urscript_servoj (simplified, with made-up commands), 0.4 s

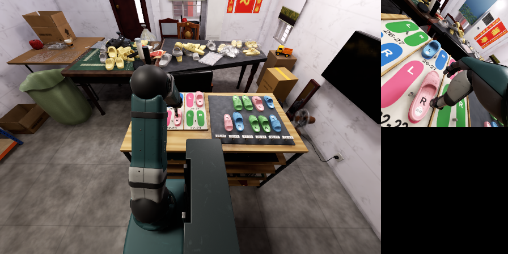R joints 94 33 108 -3 0, 29 -599 94, -1 -9 -100, -7 -99 9, 76, tips 15 1 124, 21 92 125, 4 93 125. Torso joints 599. Base. Head -90 50. Camera -59 96 746, 0 -64 -77, -100 0 0
servoj([1.6489, 0.5829, 1.8851, -0.0611, -0.0057])
rq_move(53)
set_thumb([0.015, 0.001, 0.124])
set_index([0.021, 0.092, 0.125])
set_middle([0.004, 0.093, 0.125])
set_torso([0.599])
set_base([0.000, 0.000, 0.0000])
set_head([-1.5700, 0.8724])

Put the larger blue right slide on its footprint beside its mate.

servoj([1.6499, 0.5832, 1.8848, -0.0610, -0.0057])
set_thumb([0.015, 0.002, 0.124])
set_middle([0.004, 0.092, 0.125])
set_base([-0.081, 0.000, 0.0006])
